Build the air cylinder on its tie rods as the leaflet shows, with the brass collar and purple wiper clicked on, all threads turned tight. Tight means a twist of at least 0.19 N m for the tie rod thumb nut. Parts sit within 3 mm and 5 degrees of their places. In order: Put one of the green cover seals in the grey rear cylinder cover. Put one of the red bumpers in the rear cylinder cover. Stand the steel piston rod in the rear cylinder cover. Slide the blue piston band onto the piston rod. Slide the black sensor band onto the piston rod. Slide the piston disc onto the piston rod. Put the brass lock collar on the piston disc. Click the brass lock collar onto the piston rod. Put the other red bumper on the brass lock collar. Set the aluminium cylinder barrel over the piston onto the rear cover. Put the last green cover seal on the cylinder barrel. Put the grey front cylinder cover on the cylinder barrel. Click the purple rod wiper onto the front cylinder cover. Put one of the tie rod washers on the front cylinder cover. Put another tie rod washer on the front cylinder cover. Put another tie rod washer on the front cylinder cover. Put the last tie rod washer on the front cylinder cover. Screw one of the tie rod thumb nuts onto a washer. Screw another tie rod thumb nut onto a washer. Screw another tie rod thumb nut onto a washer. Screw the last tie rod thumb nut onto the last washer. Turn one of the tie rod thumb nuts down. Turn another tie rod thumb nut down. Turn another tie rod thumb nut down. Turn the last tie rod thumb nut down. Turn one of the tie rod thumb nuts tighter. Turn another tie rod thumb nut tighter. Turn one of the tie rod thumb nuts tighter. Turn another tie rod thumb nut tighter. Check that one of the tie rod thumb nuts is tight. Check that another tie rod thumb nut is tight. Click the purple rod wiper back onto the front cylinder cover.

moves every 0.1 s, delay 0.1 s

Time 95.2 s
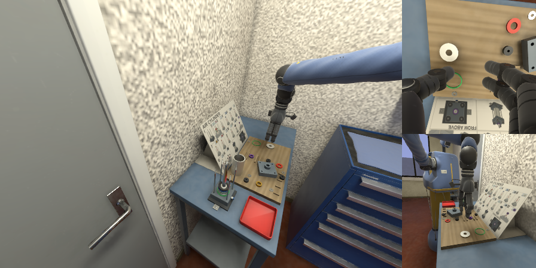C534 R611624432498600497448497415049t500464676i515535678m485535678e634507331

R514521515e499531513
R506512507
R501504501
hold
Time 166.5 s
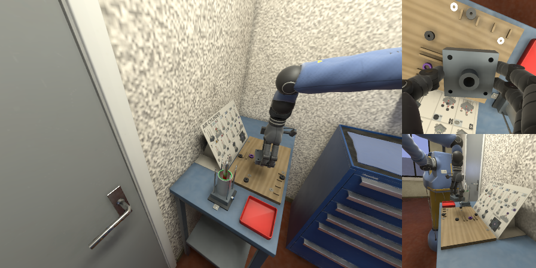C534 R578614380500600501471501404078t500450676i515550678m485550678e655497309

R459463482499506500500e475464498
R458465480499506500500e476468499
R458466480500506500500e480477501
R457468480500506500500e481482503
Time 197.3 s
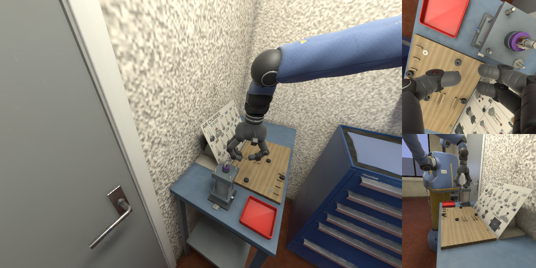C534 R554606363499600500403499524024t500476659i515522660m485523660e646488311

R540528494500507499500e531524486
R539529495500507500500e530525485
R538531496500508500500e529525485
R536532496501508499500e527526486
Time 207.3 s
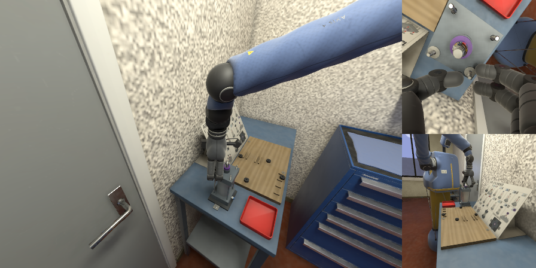C534 R517609351500600500492500400015t500480658i515518660m485517660e613477327

R500472499500503500500t500498500i500503500m500503500
R508462502500515500500e513484479
R518461505500527500500i500502500e521486476
R531470510500533500500e530495477
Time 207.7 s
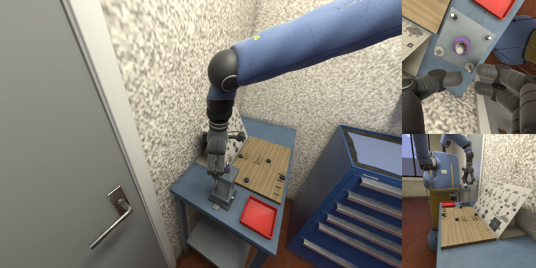C534 R520597352500600500478500402019t500479658i515520660m485520660e619471319

R542484514500534500500e535504481
R547496516500534500500e536511484
R546502515500534499500e534514486
R545507515500534499500e532517488
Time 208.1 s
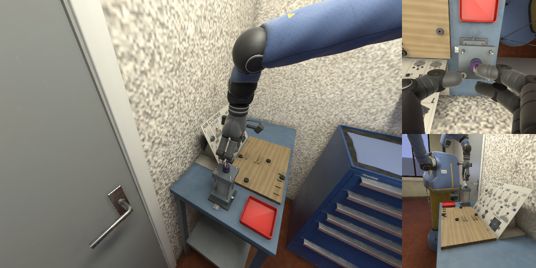C534 R537592358499600500434499425019t500479658i515520660m485520660e633474311

R545509515500534499500e531518489
R545512515500534499500e530519490
R545515514500533499500e528520490
R544516514501533499500e527521490
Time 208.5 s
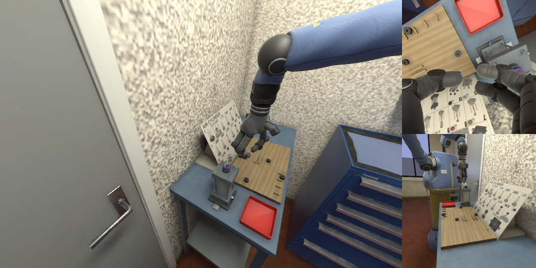C534 R555596364499600500408499461019t500479658i515520660m485520660e643480307

R543517514501534499500e526522491
R543519513500534499500e525522492
R542520514501534499500e523523492
R541521513501534499500e522523492
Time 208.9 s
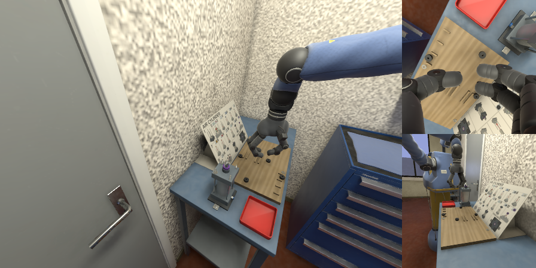C534 R574604370500600499400500510019t500479658i515520660m485520660e654489303

R541522513501534499500e521525493
R540523513500533499500e519524494
R540526513500533499500e518525495
R538527513501534499500e517525495
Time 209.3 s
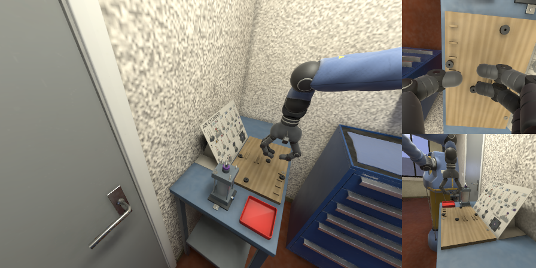C534 R592614376500600499418501557019t500479658i515520660m485520660e662498300

R537529512501534499500e516526496
R534532511501533500500e515529497
R530533510501532500500e512527499
R521531506501528499500
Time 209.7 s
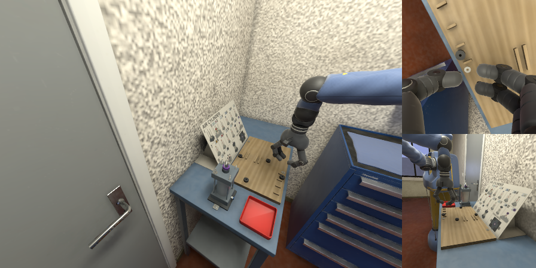C534 R610629382500600499460501592019t500479658i515520660m485520660e670511299

R511525503501521499500
R503514501501511500500
hold
hold
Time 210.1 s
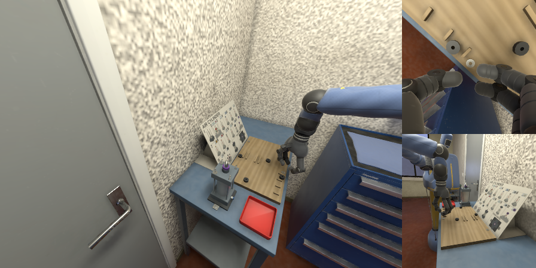C534 R615639383500600499485501599019t500479658i515520660m485520660e671516299

hold
hold
R499499500
hold
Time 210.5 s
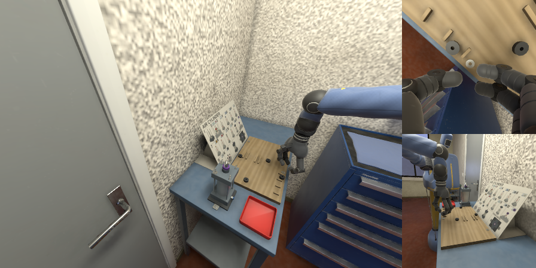C534 R615638383500600499485501599019t500479658i515520660m485520660e671517299

R499499500
hold
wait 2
R498506500
R498514500
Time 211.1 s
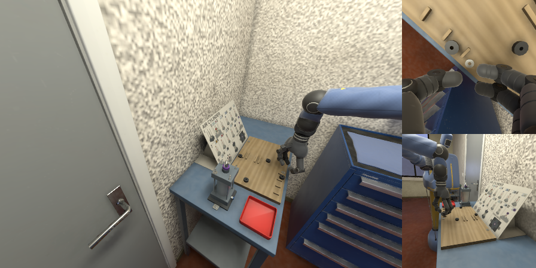C534 R615639384500600499485501599019t500479658i515520660m485520660e671517299

R499519499
R499519499
R499514499e499506504
R498509499e498504504
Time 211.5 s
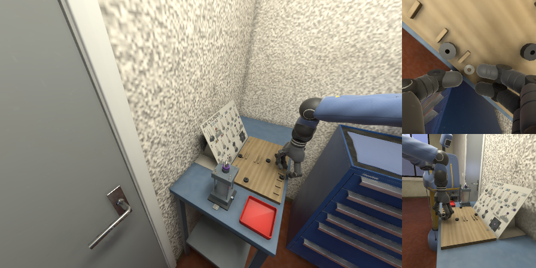C534 R614648384500600499485501599019t500479658i515520660m485520660e671521301

Re499504503
R499500499
Rt500505500i500496500m500496500
Ri500495500
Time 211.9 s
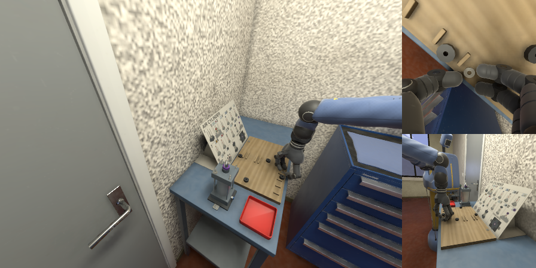C534 R614649384500600499485501599018t500480658i515520660m485520660e671521301

Rt500505500m500496500
Rt500503500i500496500m500496500
Rt500503501i500496501m500496501
Rt500498500i500501500m500496500
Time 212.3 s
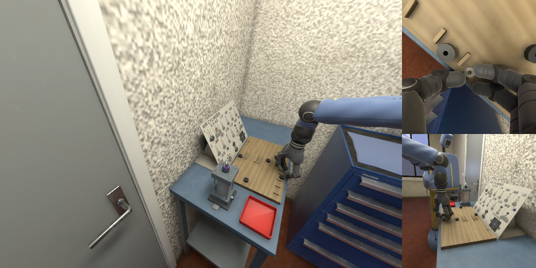C534 R614649384500600499485501599009t500484659i515516660m485515660e671521301

Ri500501500m500495500
Rm500495500
Rm500495500
Rt500501500i500499500m500501500
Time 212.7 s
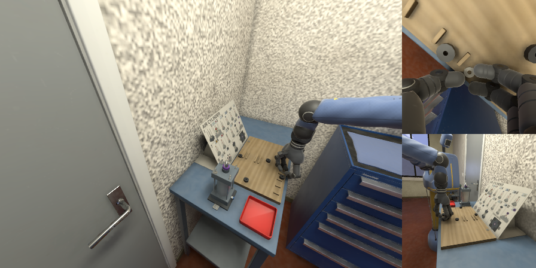C534 R614649384500600499485501599008t500482658i515516660m485508660e671521301

Rt500504499i500498499m500500499
Ri500497499m500500499
hold
Rt500503499
hold
Ri500497499m500499500
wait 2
R499495499
R498488499500499499500
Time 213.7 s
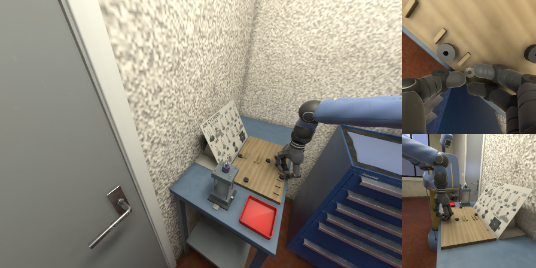C534 R614649384500600499485501599005t500484658i515516660m485508659e671521301

R491477496500494499500
R483467492500488500500
R473463487500481500500e493479499
R465465483499477499500e489476503
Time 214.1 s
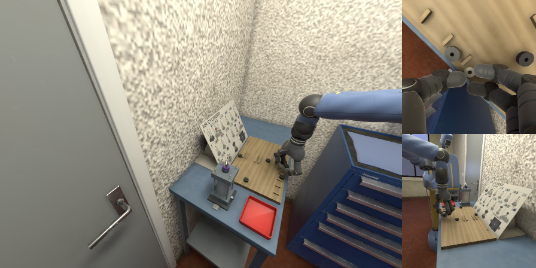C534 R610638382500600500473500596005t500484658i515516660m485508659e670514300

R461467482499475499500e487477505
R460469482499474500500e488479504
R460470481499473500500e487479504
R459470481499474500500e486480505
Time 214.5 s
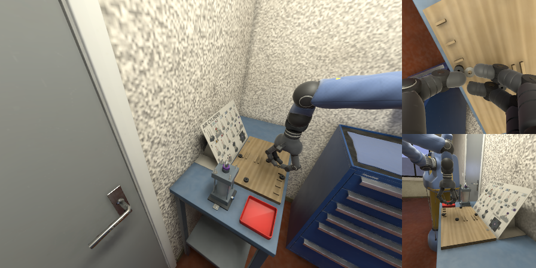C534 R594625374501600500439501579005t500484658i515516660m485508659e664504301

R458470481499474500500e485480506
R458471480499474500500e484479506
R458472480499474500500e483479506
R457473480499474500500e482479506
